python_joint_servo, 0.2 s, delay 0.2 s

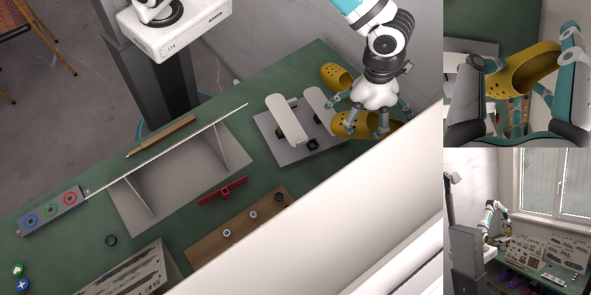R joints -13 38 79 -6 51 81, 732 133 190, 23 -3 -97, 41 -90 13, 70, tips 0 -45 147, 99 -32 140, 24 33 146, -26 36 147, -99 -33 139. Torso joints 684. Camera 800 -388 867, -36 28 -89, 68 73 -5
arm.servo_j([-0.225, 0.668, 1.371, -0.109, 0.883, 1.419])
arm.gripper.move(0.070)
arm.move_thumb(0.000, -0.045, 0.147)
arm.move_index(0.099, -0.032, 0.140)
arm.move_middle(0.024, 0.033, 0.146)
arm.move_ring(-0.026, 0.036, 0.147)
arm.move_little(-0.099, -0.033, 0.139)
torso.move(0.684)

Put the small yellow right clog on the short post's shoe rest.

arm.servo_j([-0.301, 0.617, 1.478, -0.156, 0.997, 1.998])
arm.gripper.move(0.055)
arm.move_thumb(0.000, -0.039, 0.145)
arm.move_middle(0.024, 0.030, 0.145)
arm.move_ring(-0.025, 0.032, 0.146)
